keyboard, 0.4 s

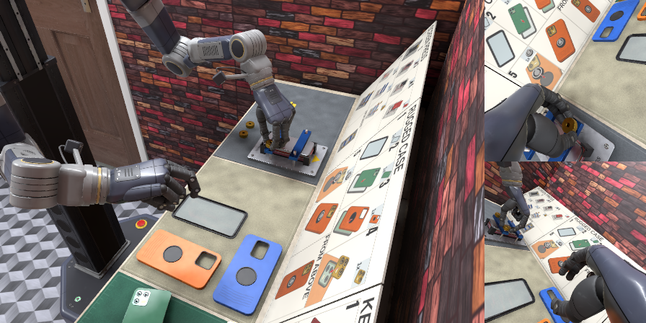R -131 493 468, 51 85 15, 81 -53 24, 37, tips 15 20 125, 24 73 125, 6 73 125, -10 40 66, -21 39 59. L 54 566 724, 0 100 0, -58 0 82, 18, tips 16 -29 124, 23 -63 125, 6 -62 125, -10 -41 57, -21 -41 51. Base. Camera 635, -2 66 75, 100 3 0

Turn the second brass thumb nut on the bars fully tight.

R> x1 L> e43 x15
